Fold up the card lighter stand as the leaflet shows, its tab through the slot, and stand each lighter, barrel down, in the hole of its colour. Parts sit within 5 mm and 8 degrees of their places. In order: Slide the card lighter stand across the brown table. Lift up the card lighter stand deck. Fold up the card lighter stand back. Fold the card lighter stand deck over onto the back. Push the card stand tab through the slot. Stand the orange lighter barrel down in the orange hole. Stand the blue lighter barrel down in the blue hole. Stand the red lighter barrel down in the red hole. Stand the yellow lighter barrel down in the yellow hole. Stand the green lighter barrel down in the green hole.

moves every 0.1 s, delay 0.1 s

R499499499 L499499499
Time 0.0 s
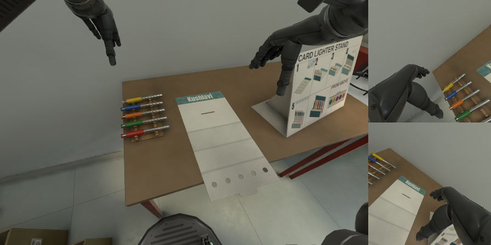C551 R552546329500600500479500598096t515488623i521606624m504606625r487607622l472604602e621537281 L450545353500600500522500402096t515512623i521394624m504394625r487393622l472396602e401530281

R499495498e498502504 L500494498e504505503
R499486497501500500500e494502509 L500485497501500500500e511511507
R500478497e492500511 L500478497e517512509
R500478498e491497510 L499478498e521511508
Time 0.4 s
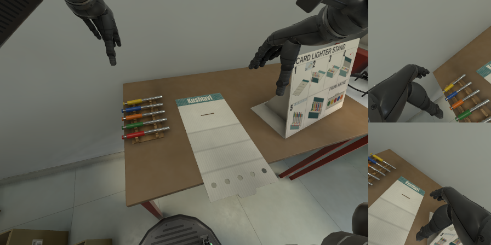C550 R551546331500600501478499598096t515488623i521606624m504606625r487607622l472604602e619541286 L449544355500600501521501402096t515512623i521394624m504394625r487393622l472396602e404537284

R499485499e491499510 L499486499e522513508
R498493501499500500500e492504509 L498495501499500500500e520517508
Re494506507 Le513514506
hold
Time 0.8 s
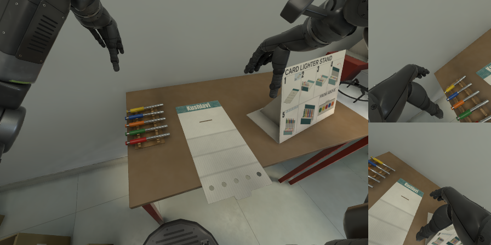C548 R550548334499600500478500598096t515488623i521606624m504606625r487607622l472604602e615548292 L448547358500600499522499402096t515512623i521394624m504394625r487393622l472396602e410548290

R499498499
hold
hold
B499497495
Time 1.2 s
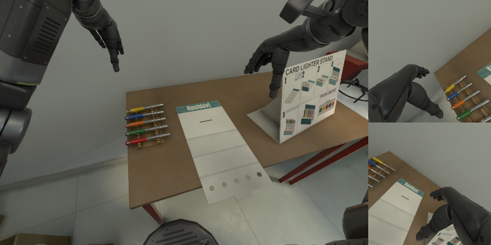C548 R550548334500600500478500598096t515488623i521606624m504606625r487607622l472604602e615548292 L448547358500600500522500402096t515512623i521394624m504394625r487393622l472396602e411548290

B497488484
L501499499 B495476467
B492464452
B489455439
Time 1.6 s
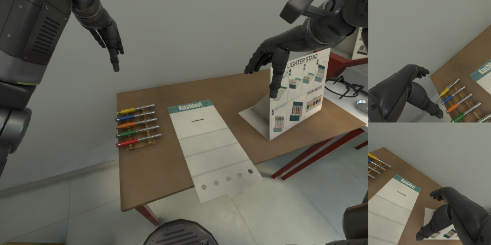C548 R551548334500600500478500598096t515488623i521606624m504606625r487607622l472604602e617548292 L449547358501600500522500402096t515512623i521394624m504394625r487393622l472396602e413548290

B486449431
B485446426
B485447427
B487451431
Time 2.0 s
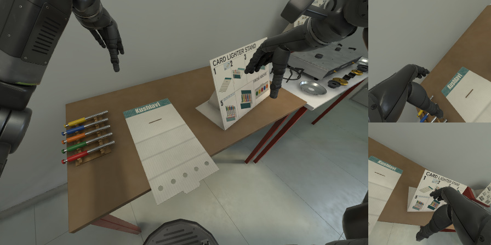C548 R550548334499600500478500598096t515488623i521606624m504606625r487607622l472604602e615548292 L448546358500600500522500402096t515512623i521394624m504394625r487393622l472396602e410548290

R496498498500500499500 B489456438
B491465452
B494475467
R496498499 B497488484
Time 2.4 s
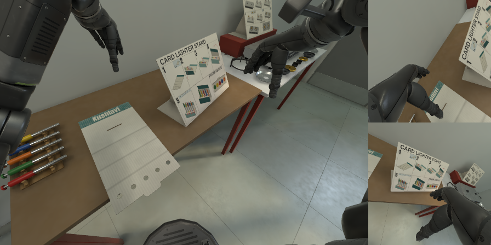C548 R549548334500600500478500598096t515488623i521606624m504606625r487607622l472604602e613548293 L447547358500600500522500402096t515512623i521394624m504394625r487393622l472396602e408548290

hold
hold
hold
hold
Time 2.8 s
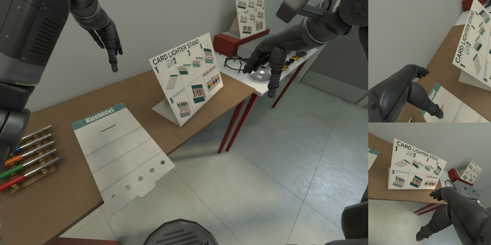C548 R550548334500600500478500598096t515488623i521606624m504606625r487607622l472604602e615548293 L448547358501600500522500402096t515512623i521394624m504394625r487393622l472396602e411548290

hold
hold
hold
hold
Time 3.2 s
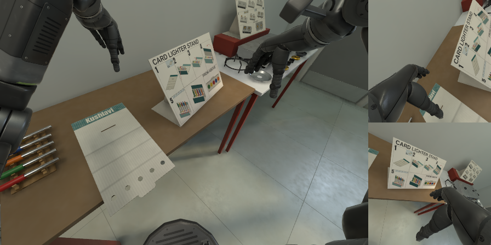C548 R550548334500600500478500598096t515488623i521606624m504606625r487607622l472604602e615548293 L448547358500600500522500402096t515512623i521394624m504394625r487393622l472396602e410548290

L499499499
Li501500500r500505501
Lm501500500r500528499l501515506
Li502500500m502500500r501560478l505546502
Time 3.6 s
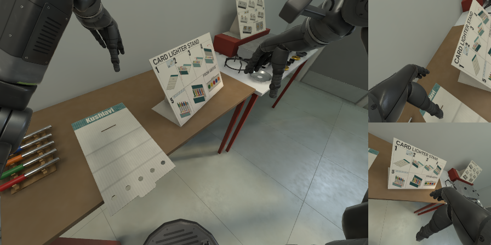C548 R550548334500600500478500598096t515488623i521606624m504606625r487607622l472604602e615548293 L449547358500600500522500402096t515512623i522395624m504394625r487403623l472399604e411548290

Lr502558452l507563477
Lr504532448l506546454
Lr502507468l503517460
R500499499 Lr500500489l501500479
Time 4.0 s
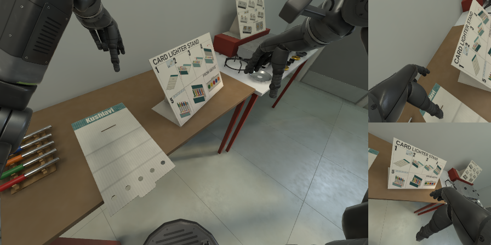C548 R550548334500600500478500598096t515488623i521606624m504606625r487607622l472604602e615548293 L448547358500600500522500402096t515512623i523394624m506394625r490460569l479462567e411548290

hold
R498502499501500502500t500504501i500496501m500496500r500496500l500497502 L499500499t500496501i501507501m500504500r500500499l500500497
R492512502503500506500t500510501i500490501m500490500r500490500l500493504 L498503500501501500500t500490501i501513501m500510500
R484526505505501511500t500511501i500488501m500488500r500488500l500491504 L497505502502502501500t500489501i500514501m500512500l500500499
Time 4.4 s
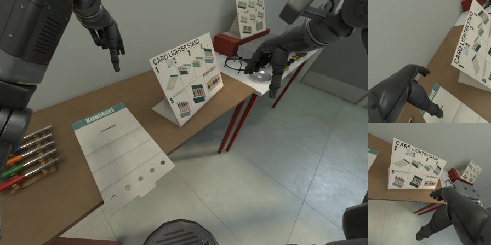C548 R549550335497600501478498598093t515493624i521600625m504602625r488602622l472601604e616549291 L448547358500600500521500402092t515508624i524402626m506398625r490460566l478461560e411548290

R477541508503502517500t500513500i500488500m500488500r500488500l501491504 L497507503503503501500t500488500i500512500m500512500
R471550509497506519500t500512500i500489500m500488500r500488500l501492503 L497507504503503501500t500488500i500511500m500512500
R469555508488511519500t500512500i500489500m500488500r500488500l500491502 L497507504503503500500t500487500i500511500m500512500
R469554506481516517500t500513500i500489500m500488500r500488500l500487501 L497507504503503500500t500487500i500511500m500512500
